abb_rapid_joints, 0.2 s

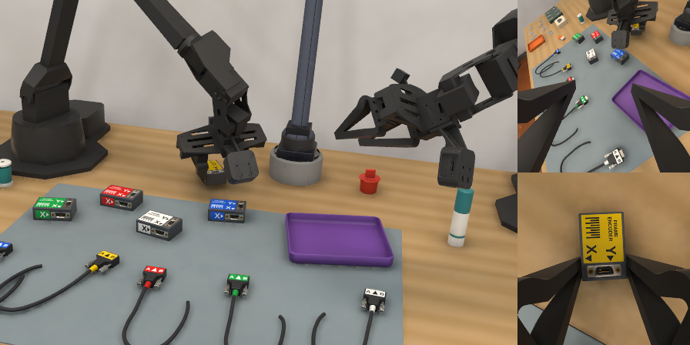R joints 73 19 109 19 71 30, 92 -135 18, -38 -19 -90, -55 84 5, 40. L joints 33 6 103 58 67 56, 325 109 204, -24 -78 -58, -77 52 -37, 59. Camera 1203 120 522, -91 -14 -40, -18 98 6
T_ROB_R: MoveAbsJ [73.5,19.3,109.3,19.5,70.6,30.0], vmax, fine, tool0;
T_ROB_R: g_MoveTo 39.7;
T_ROB_L: MoveAbsJ [32.9,5.7,102.8,58.2,66.7,56.3], vmax, fine, tool0;
T_ROB_L: g_MoveTo 59.3;

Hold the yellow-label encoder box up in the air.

T_ROB_R: MoveAbsJ [72.8,17.3,107.7,18.8,73.1,32.6], vmax, fine, tool0;
T_ROB_R: g_MoveTo 35.3;
T_ROB_L: MoveAbsJ [32.6,4.5,103.7,56.4,65.7,61.8], vmax, fine, tool0;
T_ROB_L: g_MoveTo 59.1;
